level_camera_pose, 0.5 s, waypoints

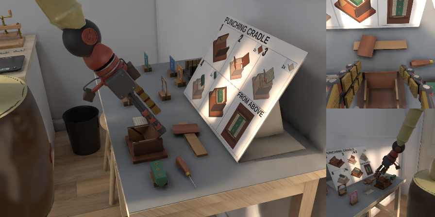R -37 426 742, 53 84 14, 28 -1 -96, 81. Camera 509, -2 47 88, 100 4 0
R491607436553584514528499404081

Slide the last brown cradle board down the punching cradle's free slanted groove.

R493603436538592506546486412084
